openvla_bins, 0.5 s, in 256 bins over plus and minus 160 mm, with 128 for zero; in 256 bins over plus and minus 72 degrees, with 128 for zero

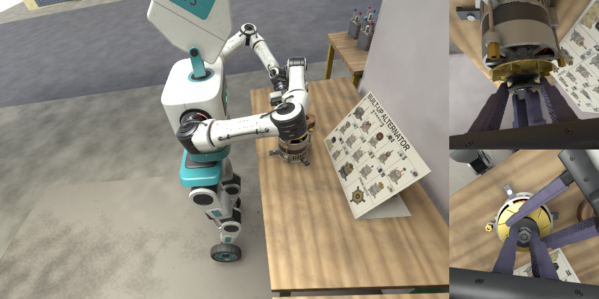R 296 -116 1035, 16 69 71, 63 -63 46, 21. L 299 -105 1051, 21 94 -26, 98 -22 -1, 57. Base. Camera 887, -16 -69 -71

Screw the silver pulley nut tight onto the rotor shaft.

128 128 128 140 180 181 0 129 132 133 128 128 128 93 128 128 128
